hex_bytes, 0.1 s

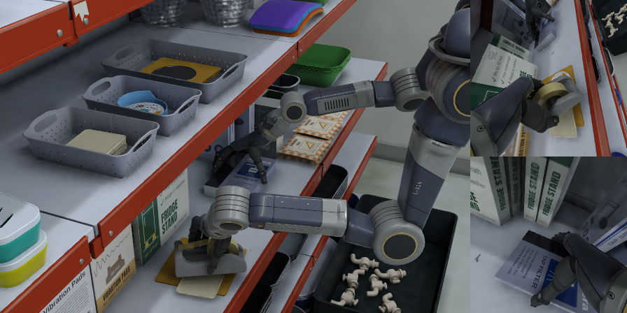R 5 848 1404, -14 94 -31, -92 -1 39, 96, tips 15 -23 117, 21 118 117, 4 119 117, -13 119 114, -28 115 94. L -59 824 1027, -26 97 -2, 9 0 -100, 51, tips 16 -19 124, 21 -85 125, 4 -85 125, -12 -85 121, -28 -87 110. Camera 879, 0 49 87, 100 1 0

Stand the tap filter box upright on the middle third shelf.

8177E97CB7EE7D97F600080981A8048087F380480B7EF8068008008008008008008008008008008008009D9800800800800800800800800800800800800800800800
